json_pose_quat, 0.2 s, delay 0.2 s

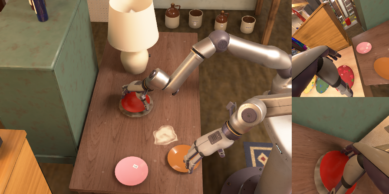R 727 -278 41, 5 -1 -100, 70 -72 5, 106, tips 16 -23 129, 29 119 135, 6 123 135, -18 116 134. L 538 245 285, 0 0 -100, -99 -11 0, 106, tips 17 12 136, 28 -115 137, 6 -116 138, -18 -116 134. Camera 802 874 1286, -8 -68 -72, -99 14 -3
{"right": {"position": [0.727, -0.278, 0.041], "rotation": [0.016, 0.926, 0.376, 0.023], "gripper": 0.106, "thumb": [0.016, -0.023, 0.129], "index": [0.029, 0.119, 0.135], "middle": [0.006, 0.123, 0.135], "ring": [-0.018, 0.116, 0.134]}, "left": {"position": [0.538, 0.245, 0.285], "rotation": [0.002, -0.746, 0.666, -0.001], "gripper": 0.106, "thumb": [0.017, 0.012, 0.136], "index": [0.028, -0.115, 0.137], "middle": [0.006, -0.116, 0.138], "ring": [-0.018, -0.116, 0.134]}}

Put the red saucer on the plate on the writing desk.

{"right": {"position": [0.726, -0.281, 0.038], "rotation": [0.016, 0.924, 0.380, 0.023], "thumb": [0.014, -0.022, 0.129], "index": [0.029, 0.111, 0.138], "middle": [0.005, 0.116, 0.136], "ring": [-0.018, 0.112, 0.135]}}
